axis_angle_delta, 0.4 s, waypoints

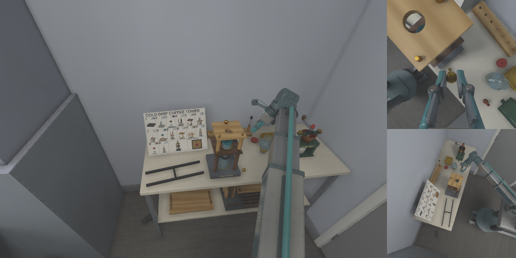R 703 -243 341, 26 31 -91, 78 -63 0, 18. Camera 39 160 921, 76 -9 -64, -11 -99 0

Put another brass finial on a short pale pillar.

position: -2.3 6.3 4.0; rotation: 0.70 -0.08 -0.71 0.7; gripper: 0.9
